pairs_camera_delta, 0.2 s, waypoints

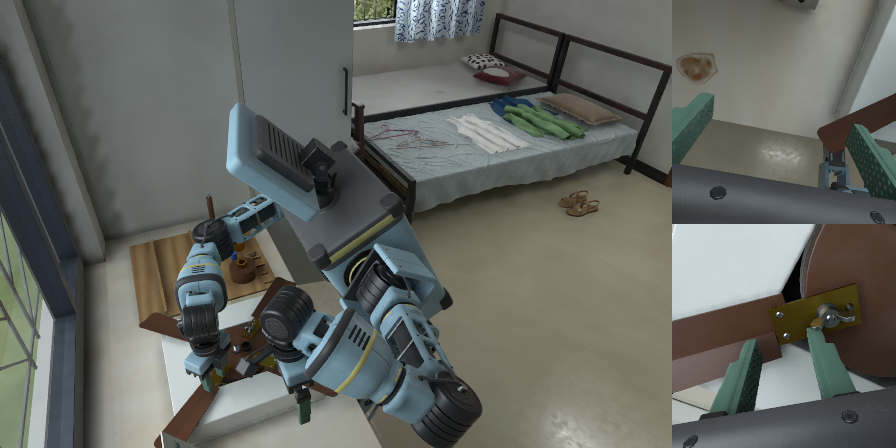R -298 379 1171, -1 81 59, 43 -53 73, 39. L -81 317 909, 0 81 58, -39 -53 75, 110. Base. Camera 1089, 0 -82 -58

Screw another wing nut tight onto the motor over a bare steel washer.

R: position x=-19 y=-4 z=+6 rotation rx=-0.2 ry=-0.1 rz=+0.1 grip=-1 | L: position x=+0 y=+0 z=+0 | base forward=+0 left=+0 turn_left=+0.0
